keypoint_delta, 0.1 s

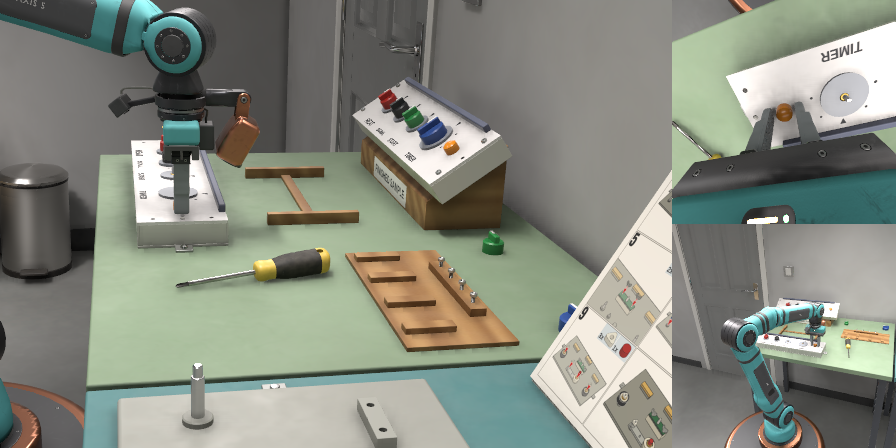R -202 397 1291, 0 100 0, -16 0 99, 31. Base. Camera 448, 1 31 95, 100 -4 0

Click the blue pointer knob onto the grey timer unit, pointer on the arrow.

R500494500 B500500500
